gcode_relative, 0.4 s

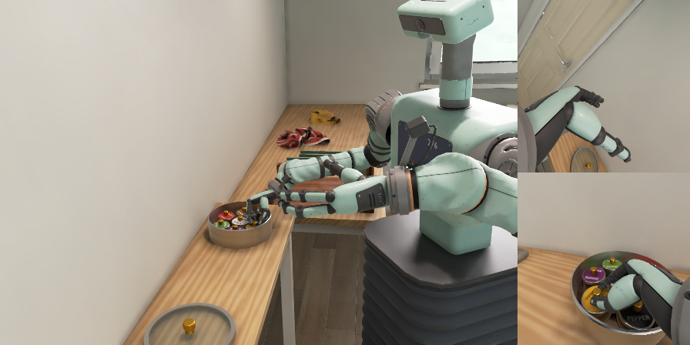R 353 -421 56, 39 60 -70, 84 -54 1, 5, tips 13 26 105, 13 50 106, 6 37 53. L 461 249 471, 40 -92 -1, -89 -39 23, 81, tips 13 10 103, 18 -89 104, 3 -89 105. Base. Camera 713 839 746, -27 -89 -37, -95 31 -6

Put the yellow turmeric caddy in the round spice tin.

T1 G91 G1 X0.3 Y1.0 Z12.5 A0.0 B0.0 C0.0 S16.6
T1 M100 (thumb) -0.2 -7.8 0.1
T1 M100 (index) -1.1 9.5 0.1
T1 M100 (middle) 0.0 0.3 2.1
T2 G91 G1 X0.3 Y-0.3 Z-0.1
